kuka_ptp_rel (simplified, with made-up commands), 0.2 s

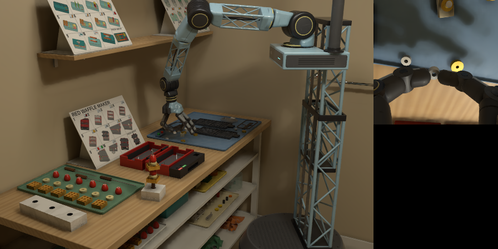R joints -10 79 -31 90 62 37 140, 679 -141 58, -11 3 -99, -95 28 12, 9, tips 0 -19 158, 30 106 170, 0 13 160, -30 108 169. Torso joints 840. Camera 612 2224 825, 0 -96 -29, -100 0 0

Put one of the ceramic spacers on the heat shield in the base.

PTP_REL {A1 -4.56, A2 -2.14, A3 0.78, A4 2.61, A5 -2.20, A6 -1.72, A7 -4.48}
GRIP(0.0)
SET_thumb({thumb_x 0.0, thumb_y 1.0, thumb_z -0.8})
SET_index({index_x 0.0, index_y -3.1, index_z 1.8})
SET_middle({middle_x 0.0, middle_y -2.2, middle_z -1.8})
SET_ring({ring_x 0.0, ring_y -3.9, ring_z 1.6})
